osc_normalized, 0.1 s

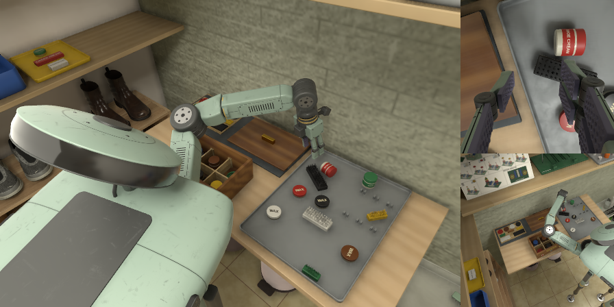R 723 -224 120, 18 -13 -97, -58 -81 0, 51. Base. Camera -90 -350 864, 64 35 -69, 41 -91 -8

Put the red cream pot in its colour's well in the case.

[-0.004, -0.032, -0.009, -0.022, -0.038, 0.103, 0.15, 0.000, 0.000, 0.000]
